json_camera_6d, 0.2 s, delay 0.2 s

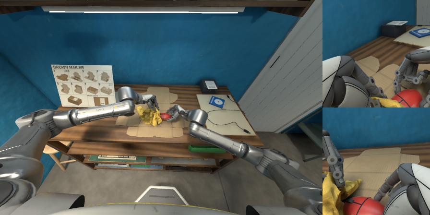R 44 58 736, -71 46 53, 2 -74 67, 28, tips 14 20 133, 17 81 136, 7 47 74, -11 45 66. L -34 13 712, 38 72 58, -47 69 -54, 0, tips 18 -47 133, 27 -57 137, 6 -52 136, -11 -46 129. Base. Head 3 47. Camera 1430, 0 -68 -74
{"right": {"position": [0.044, 0.058, 0.736], "rotation": [-0.704, -0.492, -0.513, 0.025, -0.738, 0.674], "gripper": 0.028, "thumb": [0.014, 0.020, 0.133], "index": [0.017, 0.081, 0.136], "middle": [0.007, 0.047, 0.074], "ring": [-0.011, 0.045, 0.066]}, "left": {"position": [-0.034, 0.013, 0.712], "rotation": [0.793, 0.071, -0.605, -0.475, 0.694, -0.541], "gripper": 0.000, "thumb": [0.018, -0.047, 0.133], "index": [0.027, -0.057, 0.137], "middle": [0.006, -0.052, 0.136], "ring": [-0.011, -0.046, 0.129]}, "base": [0.000, 0.000, 0.000], "head": [0.046, 0.827]}

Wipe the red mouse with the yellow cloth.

{"right": {"position": [0.043, 0.062, 0.740], "rotation": [-0.707, -0.491, -0.508, 0.027, -0.737, 0.675], "gripper": 0.013, "thumb": [0.014, 0.030, 0.132], "index": [0.018, 0.068, 0.133], "middle": [0.007, 0.047, 0.073], "ring": [-0.011, 0.045, 0.065]}, "left": {"position": [-0.140, -0.022, 0.692], "rotation": [0.790, 0.065, -0.610, -0.475, 0.694, -0.541], "gripper": 0.000, "thumb": [0.023, -0.083, 0.112], "index": [0.018, -0.030, 0.123], "middle": [0.005, -0.040, 0.128], "ring": [-0.011, -0.046, 0.129]}, "base": [0.000, 0.000, 0.000], "head": [0.046, 0.827]}
